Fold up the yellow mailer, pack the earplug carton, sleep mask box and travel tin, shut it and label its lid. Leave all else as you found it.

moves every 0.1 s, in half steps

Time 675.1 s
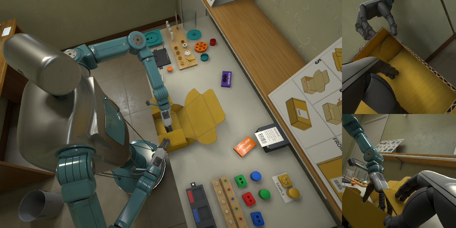C562 R454724323506563577560436548045t516517624i521576625m505578625e411680216 L459743356501600498474502597096t516509623i521394624m504394625e430655434

hold
hold
Lm498501501
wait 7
Lm498501500
Rt499492500i500508501m500508500 Lt500499500
Rt499480500i500513501m500516500
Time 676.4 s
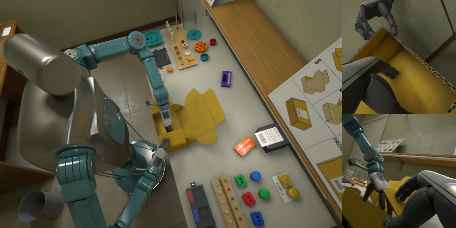C562 R454724323506563577561436548053t516513624i521580626m505582625e411680216 L459743356501600498474502597096t516509623i521394624m504394625e430655434

Rt499480499m500517500
Rt500491499m501518499
Rt500502499i501505499m500506499
Rt500505500i501505498m500495500
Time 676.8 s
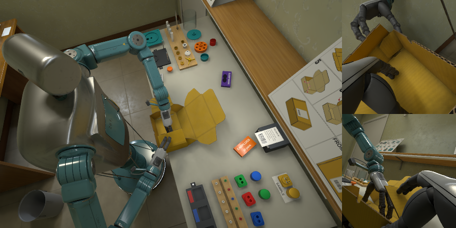C562 R454724323506564577561437548079t516500624i521590625m505599624e411680216 L459743356501600498474502597096t516509623i521394624m504393625e430655434

Rt500508501i501505499m500490501 Lm498501502
Rt499510501m500492501
Rt499513501i500499500m500491500
Rt499512501i500496501m500488500
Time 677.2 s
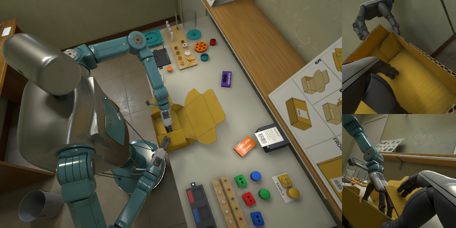C562 R454724323506563577561436548068t515508625i522593624m505590625e411680216 L459743356501600498474502597096t516509623i521394624m504394625e430655434

Rt500508500m500487499
Rt500502500m500489499
hold
hold
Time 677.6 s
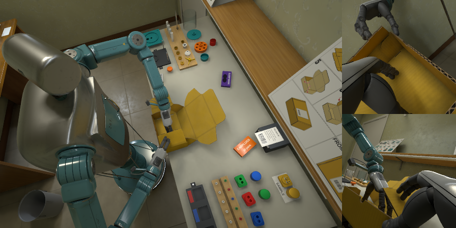C562 R454724323506563577561436548061t515510625i522590625m505581625e411680216 L459743356501600498474502596096t516509623i521394624m504394625e430655435

Rt500492499m500510501
Rt501491499i499500500m500516500
Rm499520500
Rt500497500m499517499 Lm498501501
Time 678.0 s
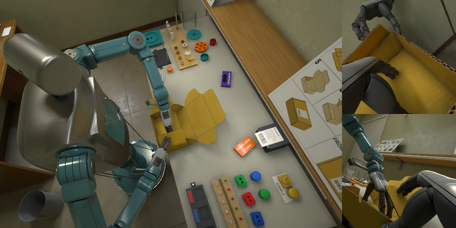C562 R454724323506564577561437548078t516502624i521590625m504599625e411680216 L459743356501600498474502596096t516509623i521394624m504394625e430655435

Rt500501500i500499500m500501500
Rt500502500m500490500
Rt500502500i500498500m501487500
Ri501498500m500491500
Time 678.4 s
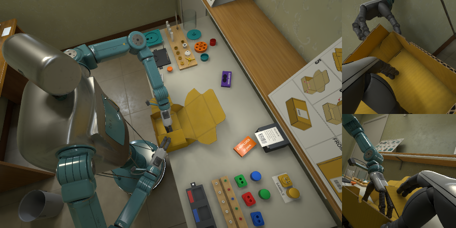C562 R454724323506563577561436548073t516503624i521589625m505592625e411680216 L459743356501600498474502597096t516509623i521394624m504394625e430655435

L498514504t500494503i500505501m499502500
Rt499502500m500493501 L499482506t500486502i500510501m500507500
Rt499504501i500499500m500491501 L502440506t500484501i500514501m500512500
Rt499505501i499500500m500490501 L504406505501498502500t500491499i500512500m500512500e497436522
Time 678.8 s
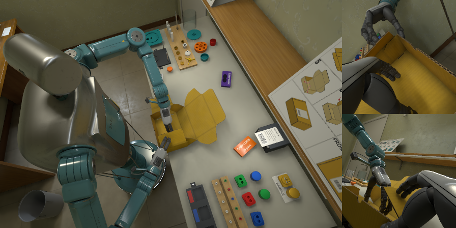C562 R454724323506563577561437548069t516504624i522588625m505587626e411680216 L460735357500600500473500596075t516495625i521407626m504403625e430651436

Rt498506501i499501500m500492500 L501400512t500494499i500511500m500512500e493432523
Rt498505500m500495499 L503416530501502502500t500491500i500511500m500512500
Rt498504499m500500498 L506434551501506502500t500486500i500512500m500512500
Rt499502499m500505498 L511454563499508506500t500488500i500512500m500512500
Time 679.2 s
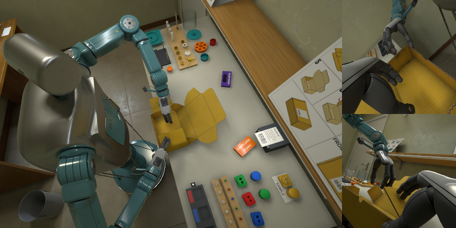C562 R454724323506563577561437548065t515507624i521589625m505585625e411680216 L461718365500600500475500597049t515484625i521422626m504418625e426639443

L517472565497508510500t500496500i500505500m500512500
Rt501496500m500503501 L527492560495506516500t500498500i500505500m500505500
Rm500503502 L536506556493506523500t500502500i500501500
Rt501497500m500502503 L539514553491506525500t500489498i500509498m500503499
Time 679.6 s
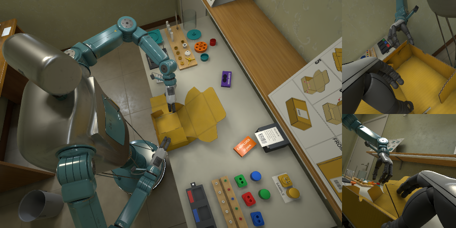C562 R454724323506564577561437548070t515505624i521589625m505590625e411680216 L466717377486599496480501598040t516481625i521427625m504425625e421644448

Rm500501503 L538516549491506525500t499500500i500501500m500502500
Rm500499502 L524510534495504516500t500493499i500504499m500503499
Rm500496500 L510504513498502507500t500503501i500497501m500501501
Rm500494497 Lt500502500m500501500
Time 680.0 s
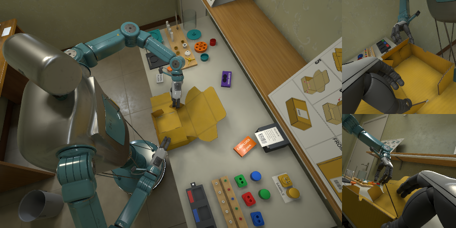C562 R454724323506563577561437548070t515504624i521589625m505590627e411680216 L470718383477597493482503598032t515476624i521430625m504428625e423649445

Rm500497497
Rm500499497
Rm500500497
Rm500500499
Rm500501501 L498510507t500496500i500505500m500504500
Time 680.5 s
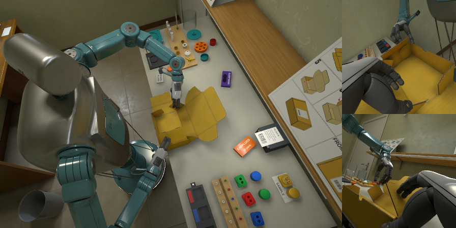C562 R454724323506564577561437548069t515504624i521590625m505587623e411680216 L470718383477597493482503598035t515479624i521429626m504428625e423649445

Ri501500500m500501502 L495530519500498500500t500495500i500506500m500505500
L492550526i500506500e491520505
Rm500500501 L488556517t500496500i500506500m500505500e494522499
Ri500499500 L490554503t500497500i500506500m500505500
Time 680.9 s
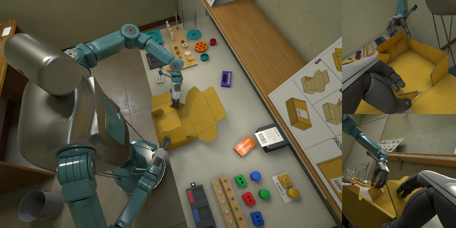C562 R454724323506564577561437548070t515504624i522590625m505589625e411680216 L468727387477597493481503598024t515474624i521436626m504434625e421653445

Ri499498500 L489550493t500497500i500506500m500505500
Ri498497501 L491540492t500496500i500506500m500505500
L496522495t500496500i500506499m500505500
Lt500496500i500507499m500505500
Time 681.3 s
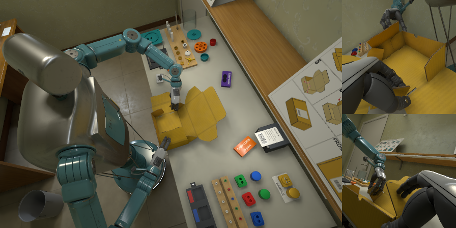C562 R454724323506563577561437548069t515504624i520589626m505589625e411680216 L467735385477597493481503598013t515469624i521443626m504440625e421658444

Lt500496500i500506500m500505500
Ri501499499 Lt500496500m500505500
Ri502500499 Lt500496500i500503500m500505500
Ri502501498 Lt500496500m500505500
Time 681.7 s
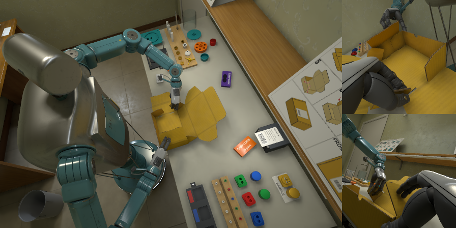C562 R454724323506564577561437548069t515504624i521589625m505588625e411680216 L467735385477597493481503598003t515465624i521449626m504446626e421658444

Ri502502499 Lt500497499i500503499m500501499
Lt501487495i499509496m500504497
Ri499501501 Lt502478491i499515493m501507496
Ri498499501 Lt503476490i498516492m501508496
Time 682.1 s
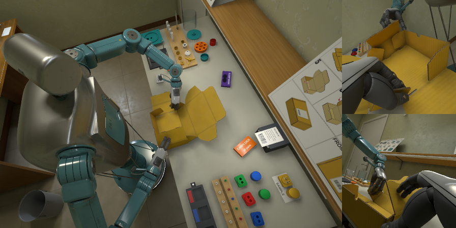C562 R454724323506564577561437548070t515504624i523591625m505589625e411680216 L467735385477597493481503598000t515463624i519450625m504448625e421658444

Ri497498502 Li500517492
Ri497496502 Lt504476490
Ri498495501
Ri499495500 L492504496506500488500
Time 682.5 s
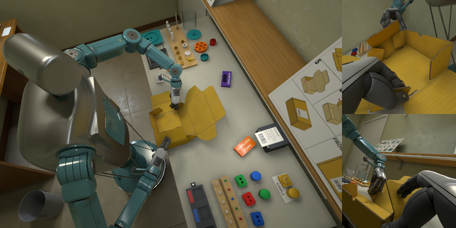C562 R454724323506563577561437548070t515504624i519589627m505589625e411680216 L467735385477597493481503598000t516463624i521451625m505449624e421658444

Ri502497499 L480510487511502469500
Ri504501498 L472514484515502453500e474468535
Ri505505498 L472518484516502449500
Ri505506498 L476518486513500455500
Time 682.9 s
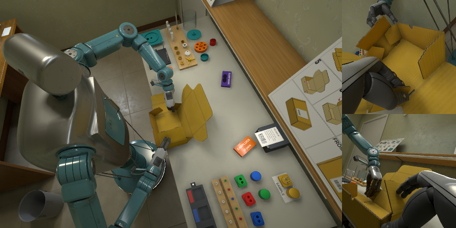C562 R454724323506564577561437548069t515504624i523588625m505589625e411680216 L463738383506600503482498598000t516463624i521451625m505450624e417652450

Ri503507499 L479516486507502464500
Ri499504500 L482516486505502471500m500504498
Ri494499502 L485516487508502474500
Ri495496502 L490520490509500475500
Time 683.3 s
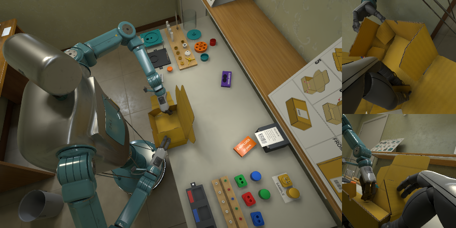C562 R454724323506564577561437548072t515504624i523594624m505588625e411680216 L460740380529595508483497598000t516463624i521450625m505450624e413654452

Ri498495501 L494524495507498477500
Rm500501500 L497520500
Ri502495500 L500514503502500496500m500502499
Rt501501501i502494500
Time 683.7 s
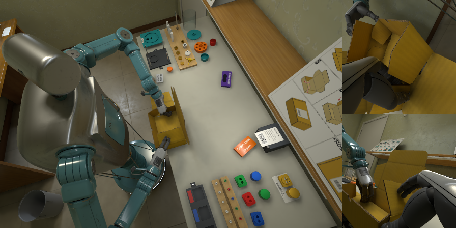C562 R454724323506564577561437548071t515504624i521590625m505589625e411680216 L460742379540591510482497598000t517463624i521451625m504451623e407662453

Ri502493500
hold
Rt501501500i500498500
Rt502486499i498502500m500499500
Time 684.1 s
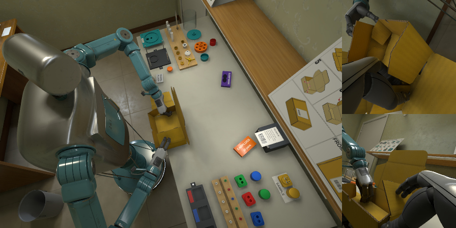C562 R454724323506564577561437548068t515504625i523586625m505589625e411680216 L460742379540591510482497598000t517463624i521451625m504451623e407662453

Rt505483498i497506500
Rt507484498i496509500 Lm500501500
Rt501484494i496509499
Rt497492497i498506499
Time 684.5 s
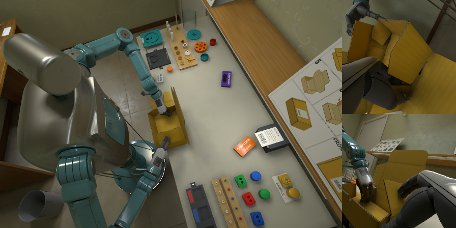C562 R454724323506564577561437548092t521484622i518594625m505588625e411680216 L460742379540591510482497598000t517463624i521451625m504451624e407662453

Rt495497499i502498500
Ri503494500m500501500
Rt498501500
Ri501497500
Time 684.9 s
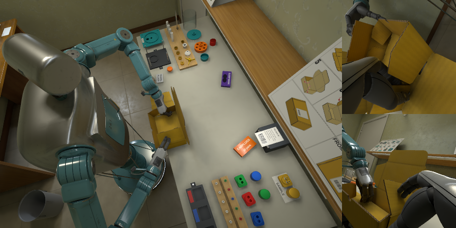C562 R454724323506564577561437548093t516482621i520591625m505589625e411680216 L460742379540591510482497598000t517463624i521451625m504451624e407662453

Ri501496501
Ri502495501
Ri502494501 Lt500476490
Ri501494501
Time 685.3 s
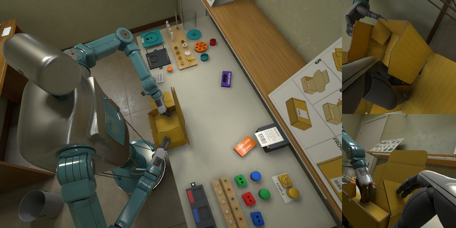C562 R454724323506563577561437548092t515482621i522588626m505589625e411680216 L460742379540591510482497598000t517463624i521451625m504451624e407662453

Ri500496501
Ri499500500
R501502502500502500500i498503499
R496500505501512504500i497506498
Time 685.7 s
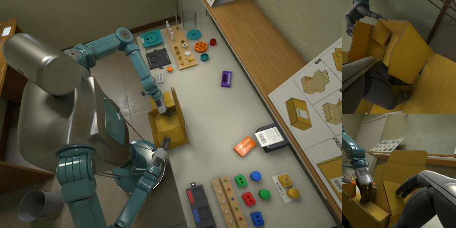C562 R454724323506563577561437547091t515482621i521587626m505589625e411680216 L460742379540591510482497598000t516463624i521451625m504451624e407662453

R492498509502526509500i497507498
R490500510506534508500i498506498
R492502509509534505500i500502500m500499500 Lt500475489m500500501
R495502506507522502500i502497501
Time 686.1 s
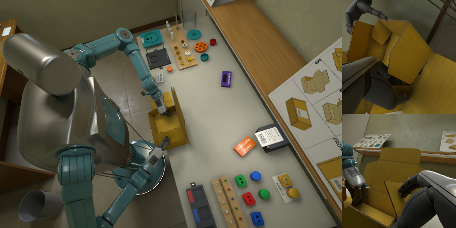C562 R453724325519561577572438531095t515482621i519594624m505589625e389689224 L460742379540591510482497598000t516463624i521451625m504451624e407662453

R500502503m500498500
R501502502500502500500i502496501m500497501 Lm500501499
Ri501496501m500497501
Ri501495501
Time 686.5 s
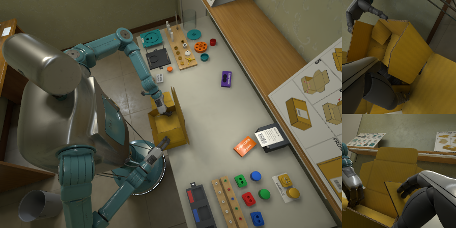C562 R452724326522560577574438527092t515482621i521590625m505588626e385690226 L460742379540591510482497598000t516463624i521451625m504451624e407662453

Ri501494501
Rm500500499
Ri500497500m500502499
Ri499499499
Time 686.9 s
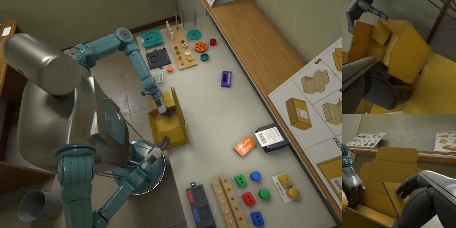C562 R452724326522560577574438527090t515482621i522587626m505587625e385691226 L460742379540591510482497598000t516463624i521451625m504451624e407662453

Rt499518504i498501499
Ri498504499
Rt500517502i498505499
Rt501515500i500505500
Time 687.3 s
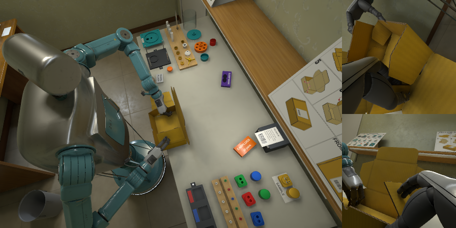C562 R452724326522560577574438527077t515498624i520590625m505588625e385690226 L460742379540591510482497598000t516463624i521451625m504451624e407662453

Rt501516499
Rt501518499i502499501
Rt501514499i501496501
Rt500506501m500500501
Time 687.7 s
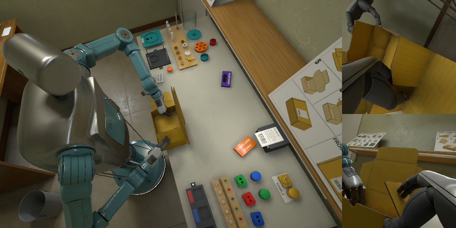C562 R452724326522560577574438527061t516515623i521592625m505588625e385690226 L460742379540591510482497598000t516463624i521451625m504451624e407662453

Rt499494502i500495500
Rt498483501i501494499
Rt498475498i501493499
Rt499478497m500500499
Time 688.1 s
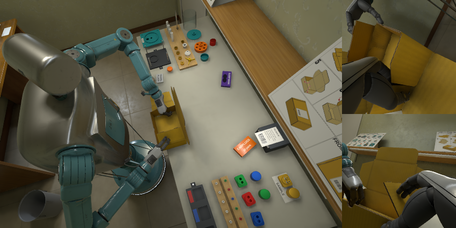C562 R452724326522560577574438527073t514500625i522587625m505589626e385690226 L460742379540591510482497598000t516463624i521451625m504451624e407662453

Rt500496499i500498501
Rt501509501i499502502
R501504504494484499500t501513501
R501508512488466494500i498506500
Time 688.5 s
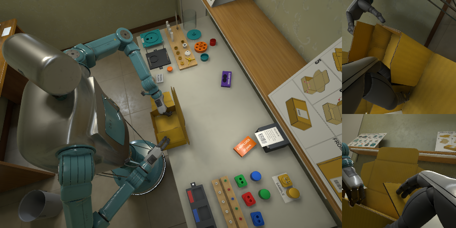C562 R452724326519561577572438530074t515499624i521588626m505589625e388690225 L460742379540591510482497598000t516463624i521450625m504450624e407662453

R504510515484456492500t500505500i499507499
R504510515484454492500i500507498
R504512512484460495500i501500499m500499501 Lt499475489m500499500
R505516509482466499500i501496500m501498501
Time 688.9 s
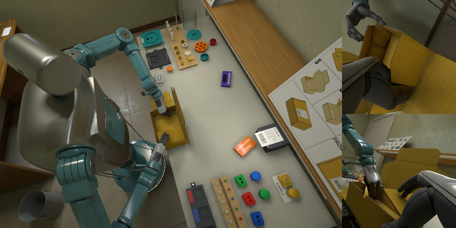C562 R452726329500569573555439557073t516503624i520594625m504589625e417682218 L460742379540591510482497598000t516463624i521451625m504450624e407662453

R503518510481476502500t498502501m501498502
R502518509480484503500t497503501m501497501 Lm500506496
R501506507472492509500m500497500
R498492504460498513500t496503500i500499500m499496499 Lm501504498
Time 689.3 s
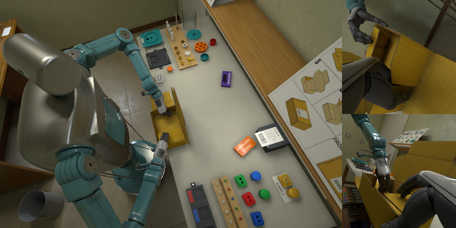C562 R452730330489579560549452572070t515505625i521590625m505589626e429677219 L460742379540591510482497598000t516463624i521451625m504451623e407662453

R497482500452496517500
R499480496451490515500t501499499m499500499
R502486493458476505500t504497499e557480522
R505492494471464492500m499501499
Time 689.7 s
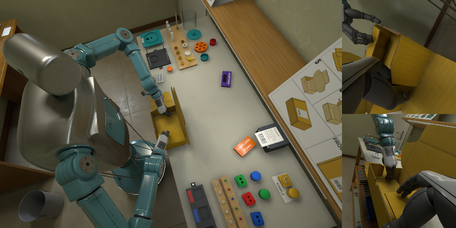C562 R451726328479593530545482587070t515505624i521590625m505590625e438673222 L460742379540591510482497598000t516463624i521451625m505451623e407662453

R508498494487458483500t501499500m500499499
R511504494499458476500m500497500
R511510494515460473500m501496501
R510514497528464474500m501495501
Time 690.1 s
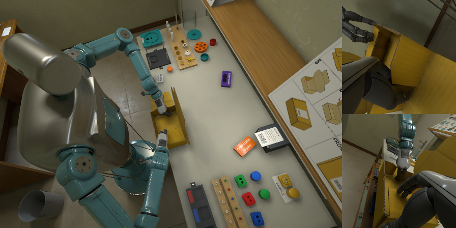C562 R453727327487596523515479597070t516504624i521590625m504588625e444669224 L460742379540591510482497598000t516463624i521451625m505451623e407662453

R512516499531470478500m501496502
R514516499528474484500
R516516501527476489500m500501501e478538507
R516516505531472494500m499504500e471560518
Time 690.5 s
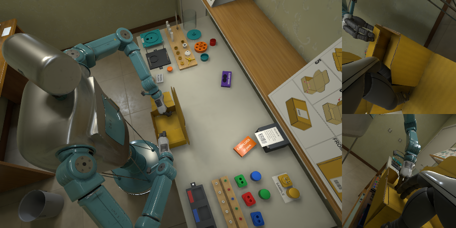C562 R456729327492591541492458590069t516504624i521590625m505586626e442671223 L460742379540591510482497598000t516463624i521451625m505451623e407662453

R516516505533468500500m498507499
R512508506524478502500m498507498
Rm498505497
Rm500500498
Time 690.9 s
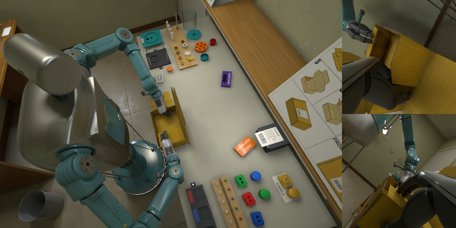C562 R458731328485583554479444580073t516504624i521590625m503593624e439680228 L460742379540591510482497598000t516463624i521451625m505451623e407662453

R500502500500500500500m501496500
Ri501499501m501496502
Rm501497502
R500502503493500498500t499506500i500499500m500495501
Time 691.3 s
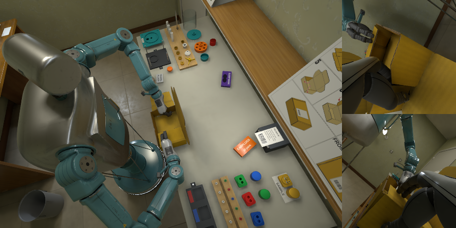C562 R458731328485583554479444580071t516504624i521590626m504590625e439680228 L460742379540591510482497598000t516463624i521451625m505451623e407662453

R498506504484500495500t499512500i500502499m500499500
R499510506475500494500t500512500m500501500
R501514504471500492500t501500500i500499500m500499500
R502514503472500494500t501502500i500494501m500495500
